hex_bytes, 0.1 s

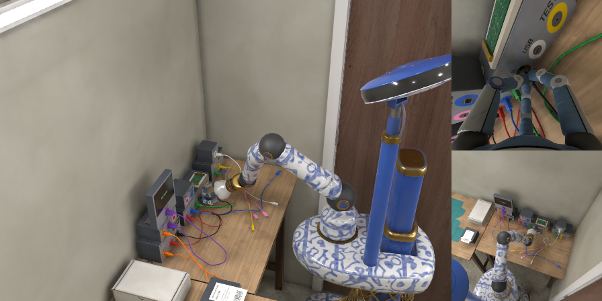R -153 1316 1674, -78 57 27, 54 82 -19, 2, tips 0 -4 144, 11 4 146, -10 4 145. Base. Camera 2189, -2 54 84, 100 4 0

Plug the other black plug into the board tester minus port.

8017FD803800800800F59800800800800800800800800800800800800
